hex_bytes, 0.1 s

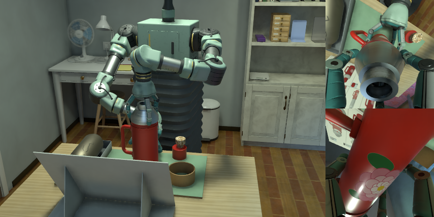R -56 653 1292, 1 0 -100, 100 0 1, 107, tips 0 -82 144, 37 35 147, -39 34 149. L -77 534 1285, 0 100 0, 68 0 73, 103, tips 0 59 147, 52 -29 147, -52 -30 147. Base. Camera 778, 0 36 93, 100 1 0

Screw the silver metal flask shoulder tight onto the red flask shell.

8008008008008008005AA80080080080080080080080080080080080D800800800604800800800800800800800800800800800800
